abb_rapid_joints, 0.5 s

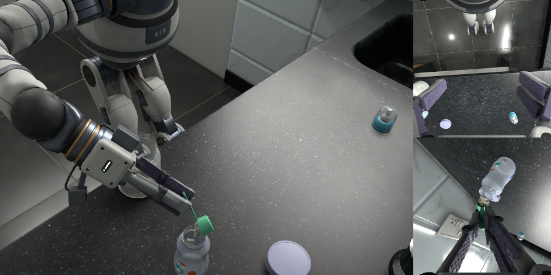R joints 140 67 64 65 -40 -49 -87, 598 -430 156, 75 43 -50, -66 53 -54, 9. L joints 163 10 94 78 -40 -109 75, 279 4 291, 0 -1 -100, 7 100 -1, 120. Torso joints 390. Camera 848 -703 655, -44 56 -70, 73 68 9
T_ROB_R: MoveAbsJ [140.4,67.5,63.8,64.8,-40.1,-49.1,-86.5], vmax, fine, tool0;
T_ROB_R: g_MoveTo 9.1;
T_ROB_L: MoveAbsJ [162.7,10.1,93.7,78.2,-39.7,-109.1,75.2], vmax, fine, tool0;
T_ROB_L: g_MoveTo 120.0;
Set_torso [390.3];

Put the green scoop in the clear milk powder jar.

T_ROB_R: MoveAbsJ [128.1,72.5,71.6,63.6,-19.7,-46.2,-100.6], vmax, fine, tool0;
T_ROB_R: g_MoveTo 0.0;
